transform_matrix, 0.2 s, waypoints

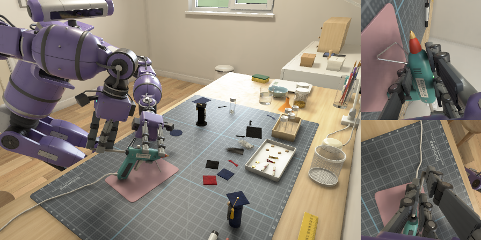R 289 -602 143, -37 0 -93, -18 98 6, 6. L 429 -571 71, -3 -98 -20, 40 -20 90, 29. Camera 416 -1229 536, 15 87 -47, 98 -18 -2
right matrix: -0.914 -0.175 -0.366 0.289 -0.186 0.982 -0.005 -0.602 0.360 0.064 -0.931 0.143; gripper: 0.006
left matrix: 0.917 0.397 -0.031 0.429 0.053 -0.198 -0.979 -0.571 -0.395 0.896 -0.203 0.071; gripper: 0.029

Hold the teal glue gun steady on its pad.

right matrix: -0.914 -0.176 -0.365 0.294 -0.187 0.982 -0.005 -0.601 0.359 0.063 -0.931 0.140; gripper: 0.000
left matrix: 0.917 0.399 -0.031 0.429 0.052 -0.197 -0.979 -0.571 -0.396 0.896 -0.202 0.071; gripper: 0.013
